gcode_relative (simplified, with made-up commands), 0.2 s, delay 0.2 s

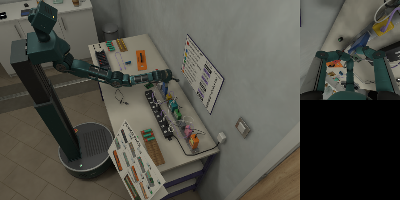R 730 -112 144, 23 38 -89, -93 -18 -32, 14, tips 0 -9 135, 23 13 152, -9 5 136. Base. Camera 221 -1145 1298, 22 60 -77, 94 -34 1

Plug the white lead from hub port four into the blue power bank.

G91 G1 X-0.3 Y-0.4 Z3.6 A0.0 B0.0 C0.0 S0.0
